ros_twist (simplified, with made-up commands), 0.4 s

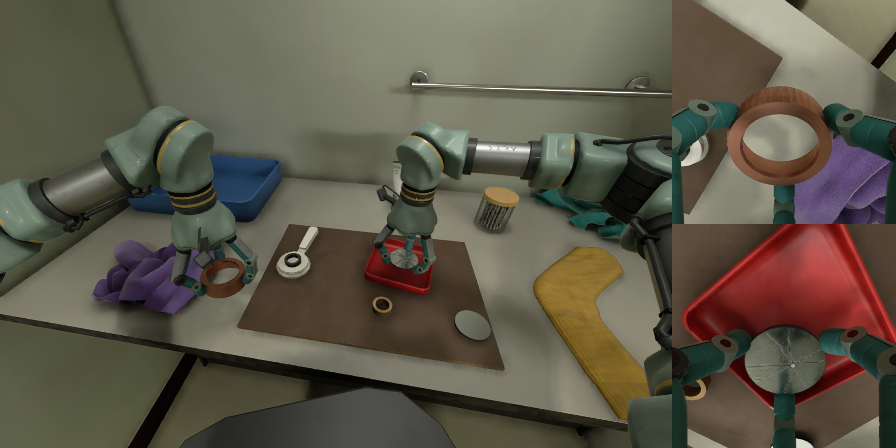R 502 -246 885, 0 0 -100, -14 -99 0, 57, tips 0 -36 146, 33 19 146, -31 18 146. L 481 117 932, -1 0 -100, -66 75 1, 69, tips 0 40 145, 38 -24 146, -38 -21 146. Base. Camera 111 -19 1297, 78 -16 -60, -20 -98 0

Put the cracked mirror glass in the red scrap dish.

right_twist: {linear: {x: -0.001, y: 0.001, z: 0.001}, angular: {x: 0.00, y: 0.00, z: 0.00}}
right_gripper: {position: 0.042}
right_thumb: {thumb_x: 0.000, thumb_y: 0.000, thumb_z: 0.000}
right_index: {index_x: 0.000, index_y: 0.000, index_z: 0.000}
right_middle: {middle_x: 0.000, middle_y: 0.000, middle_z: 0.000}
left_twist: {linear: {x: 0.001, y: 0.001, z: -0.001}, angular: {x: 0.00, y: 0.00, z: 0.00}}
left_gripper: {position: 0.055}
left_thumb: {thumb_x: 0.000, thumb_y: 0.000, thumb_z: 0.000}
left_index: {index_x: 0.000, index_y: 0.000, index_z: 0.000}
left_middle: {middle_x: 0.000, middle_y: 0.000, middle_z: 0.000}
cmd_vel: {linear: {x: 0.000, y: 0.000}, angular: {z: 0.000}}
